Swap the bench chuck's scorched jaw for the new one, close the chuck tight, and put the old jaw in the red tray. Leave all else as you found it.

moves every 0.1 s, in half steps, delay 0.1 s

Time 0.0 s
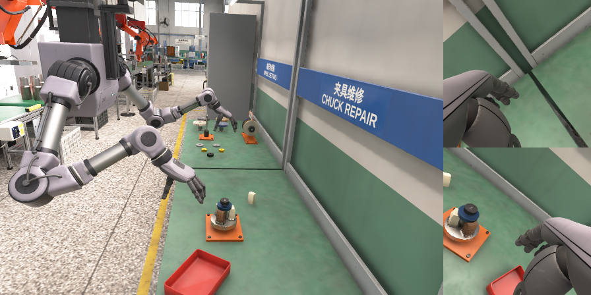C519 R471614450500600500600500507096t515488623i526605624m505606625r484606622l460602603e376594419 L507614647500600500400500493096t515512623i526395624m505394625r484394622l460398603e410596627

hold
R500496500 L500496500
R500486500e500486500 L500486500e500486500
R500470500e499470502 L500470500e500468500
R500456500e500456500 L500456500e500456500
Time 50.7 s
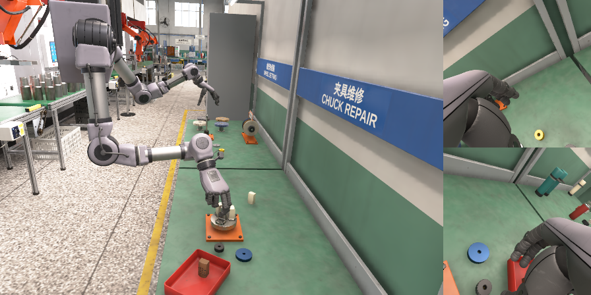C519 R501629462500600500555500416041t515519624i523575625m505575625r489540566l473538559e406584470 L480583678500600500405500469096t515512623i526395624m505394625r484394622l460398603e391565635

R526502592500524500500
R522500569500518500500
R513500546499512502500
R506500524499508502500
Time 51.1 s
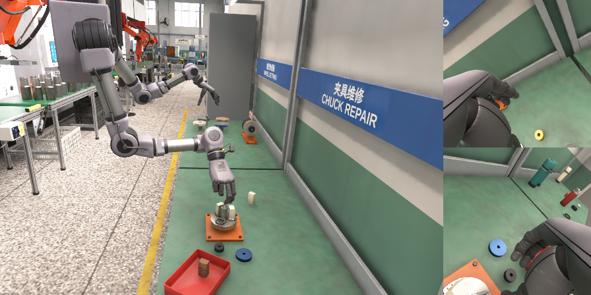C519 R506629480500600500540500408041t515519624i523575625m505575625r489540566l473538559e415583490 L480583678500600500405500469096t515512623i526395624m505394625r484394622l460398603e391565635

hold
R500500500501500498500
hold
hold
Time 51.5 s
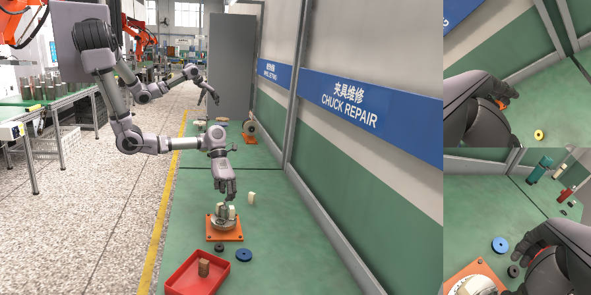C519 R507629483500600500537500407041t515519624i523575625m505575625r489540566l473538559e417582493 L480583678500600500405500469096t515512623i526395624m505394625r484394622l460398603e391565635

hold
B501497507
B503492520
B506487536
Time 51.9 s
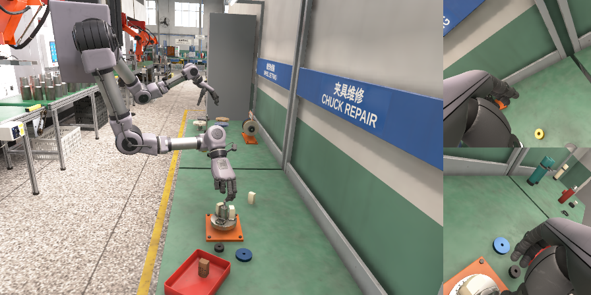C519 R508630484500600500538500408041t515519624i523575625m505575625r489540566l473538559e417582492 L479583679500600500405500468096t515512623i526395624m505394625r484394622l460398603e391565635

B509482550
B512478561
B513475568
B514473574
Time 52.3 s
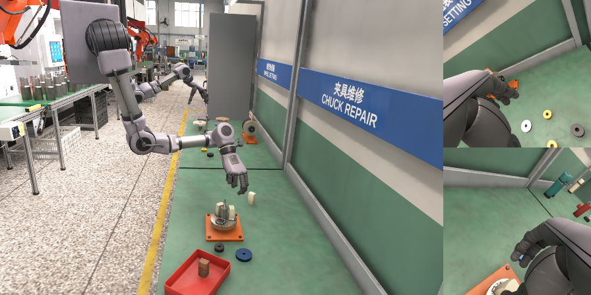C519 R520629499500600500552500414041t515519624i523575625m505575625r489540566l473538559e428582494 L462583687500600500411500454096t515512623i526395624m505394625r484394622l460398603e382565631

B515472577
B515473576
B514475570
B512477564
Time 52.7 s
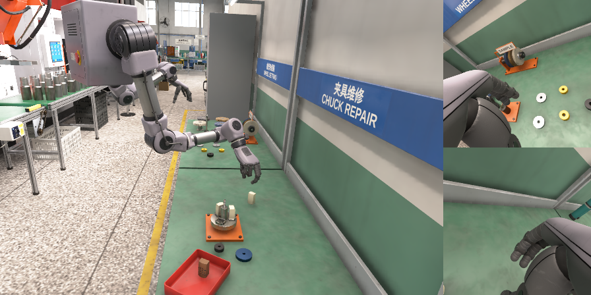C519 R533629523500600500569500428041t515519624i523575625m505575625r489540566l473538559e444582498 L435583694500600500423500436096t515512623i526395624m505394625r484394622l460398603e370565622

B510481552
B507486540
B504491526
hold
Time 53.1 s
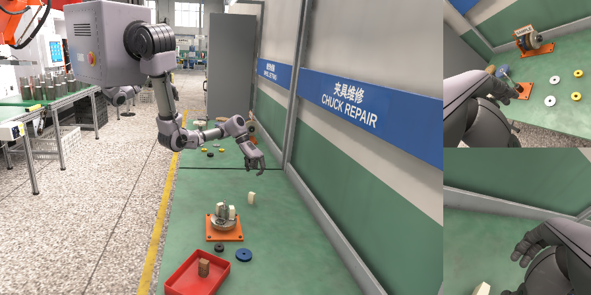C519 R539629541500600500579500438041t515519624i523575625m505575625r489540566l473538559e455582503 L417583696500600500434500425096t515512623i526395624m505394625r484394622l460398603e363565615

hold
hold
hold
hold
